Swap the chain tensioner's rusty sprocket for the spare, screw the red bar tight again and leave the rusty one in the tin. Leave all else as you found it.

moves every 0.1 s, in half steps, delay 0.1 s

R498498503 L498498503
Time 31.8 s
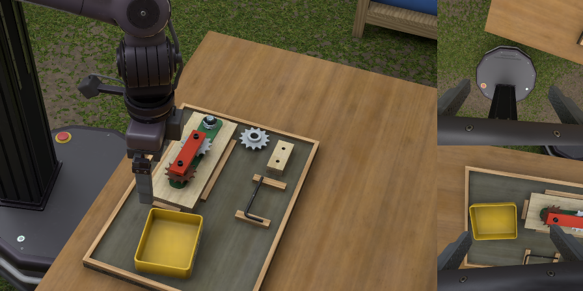C547 R480703425500600500514500599110e409613432 L479692547500600500486500401110e469578612

R498494503 L498494503
R496482502e503484499 L499484502e502486497
R497466501e503468499 L499468502e503468495
R499454502e504458500 L496456502e502458497
R498446503e503454502 L496448502e497456501
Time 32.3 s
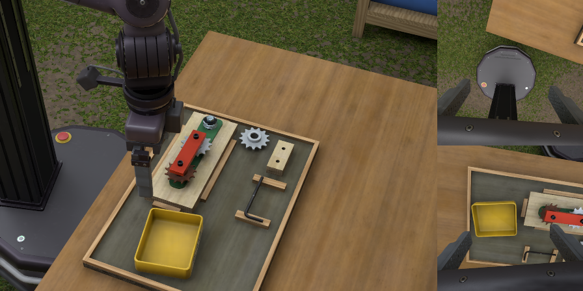C547 R480697424500600500514500599110e409609433 L479687547500600500486500401110e468574612

R496452502e502456501 L498452503e498458499
R496456502e503460499 L499456502e502460497
R496458502e503460499 L499458502e502460497
R499456502e504458500 L499458502e502460497
R498458503e504458500 L498460503e502460497
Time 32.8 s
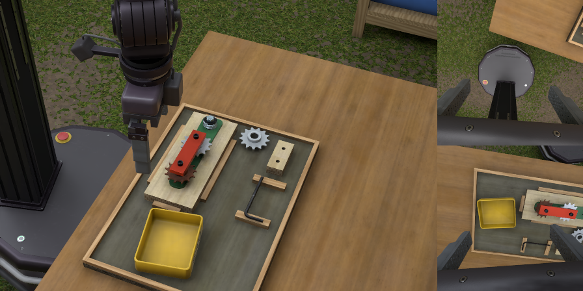C547 R480685425500600500514500599110e409597433 L479674547500600500486500401110e468562613

R496458502e503460499 L498460503e502460497
R496464502e504462498 L498464503e504462493
R496474502e507468497 L499476502e507468488
hold
R499498502
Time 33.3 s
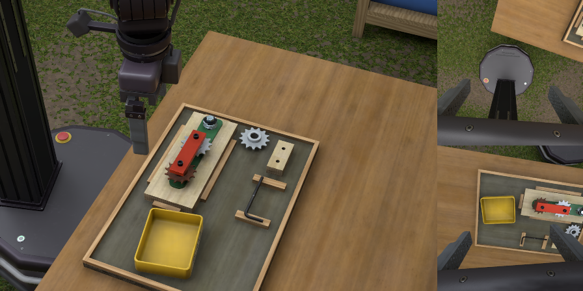C547 R480676425500600500514500599110e409586432 L479665547500600500486500401110e468552612

L498498503
hold
hold
hold
R496498502
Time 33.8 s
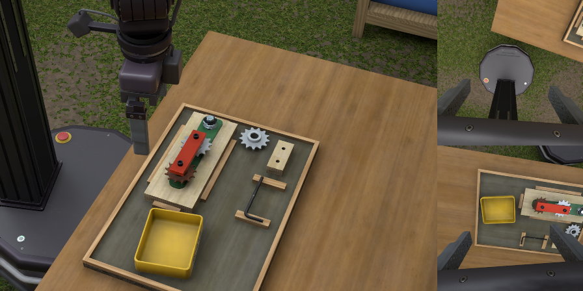C547 R480676425500600500514500599110e409586432 L479665547500600500486500401110e468551612

R494500501
R493504500501500498500
R490506501
R486508500504500498500
R486512500506500499500
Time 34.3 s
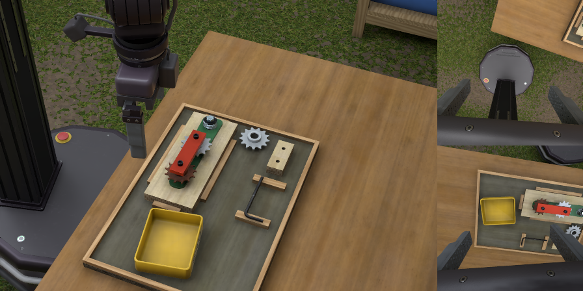C547 R479677424501600501514499599110e408587432 L479665547500600500486500401110e468551612

R485516502506498499500e491524492
R484522507505498496500e486530491
R485524509507498497500e484530492
R484528514507494497500e486534491
R488530519508492495500e486538491
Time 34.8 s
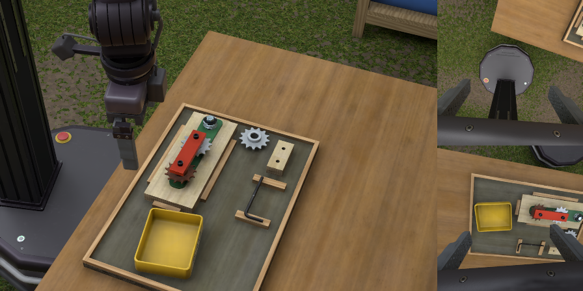C547 R475684425503600507512492599110e403593431 L479665547500600500486500401110e469551612

R493534526509492496500e492544490
R497536531511490497500e496542491
R502538539509486496500e501544491
R506538544510484495500e507550493
R511536550510482495500e510548492
